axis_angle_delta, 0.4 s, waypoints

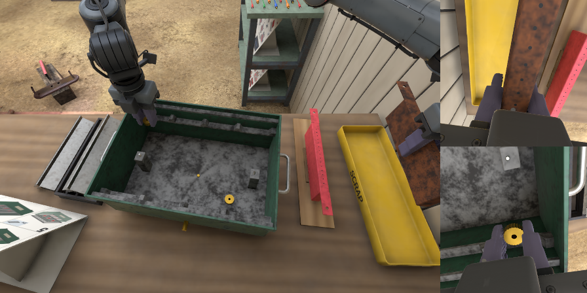R 209 -210 170, 0 0 -100, -8 -100 0, 24. L 278 420 217, 0 -1 -100, -1 -100 1, 28. Base. Camera 558 24 640, -51 -6 -86, -9 100 -1

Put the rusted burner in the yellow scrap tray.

right position: 0.0 0.0 0.0; gripper: 0.0
left position: -0.1 3.6 -7.2; rotation: 0.00 0.00 1.00 4.5; gripper: 0.0
